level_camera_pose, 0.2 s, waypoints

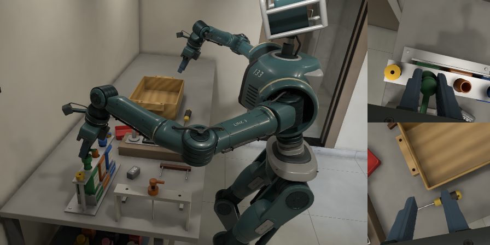R 18 474 1416, -36 93 12, 32 0 95, 35. L -276 553 805, -36 93 5, 12 0 99, 20. Base. Camera 748, 3 47 88, 100 -6 0
R504618604464593512532500595035 L431638451464593505512500599020 B500500500

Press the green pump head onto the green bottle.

L431638451464593505512500599000
